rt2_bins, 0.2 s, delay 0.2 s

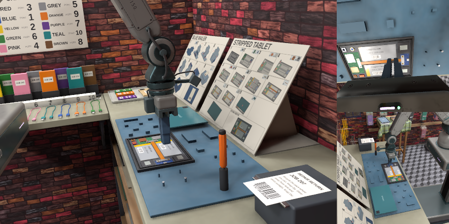R 532 48 57, 0 0 -100, 6 -100 0, 6. Base. Camera 405 -747 359, 17 95 -28, 98 -19 -8

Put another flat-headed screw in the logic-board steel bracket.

0 125 160 123 128 128 128 240 128 128 128
